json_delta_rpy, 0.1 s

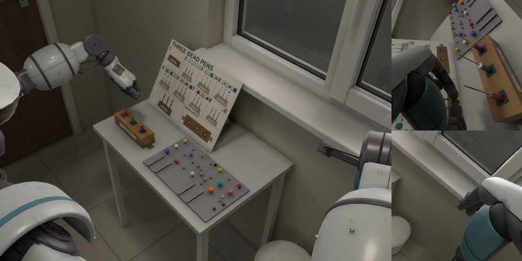R 594 -582 1175, -1 0 -100, 100 0 -1, 119, tips 21 -14 152, 30 130 154, 6 130 155. L 815 383 849, 36 3 -93, -5 100 1, 2, tips 24 -42 133, 27 -73 136, 9 -56 80. Base. Camera -16 -640 1823, 57 47 -67, 64 -77 0

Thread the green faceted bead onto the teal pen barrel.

{"left": {"position": {"x": -6.0, "y": -5.8, "z": 11.6}, "rotation": {"roll": 1.1, "pitch": -3.0, "yaw": -2.0}, "grip": 0.00}}
